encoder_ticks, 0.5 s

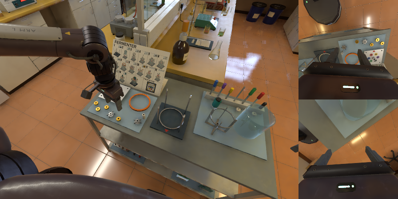R joints 92 61 -103 63 -80 6 40, 519 -501 215, 0 0 -100, 78 -62 0, 110. L joints 127 56 -133 116 -71 13 124, 428 276 273, 0 0 -100, 36 93 0, 61. Torso joints 825. Base. Camera 128 21 750, 60 19 -78, 29 -96 0
3090,2744,881,2762,1138,2115,2508,110,3489,2683,532,3369,1242,2191,3460,61,825,0,0,2048

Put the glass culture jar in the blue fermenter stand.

3092,2749,883,2773,1136,2111,2513,110,3492,2688,531,3373,1241,2189,3458,61,825,56,-90,2213
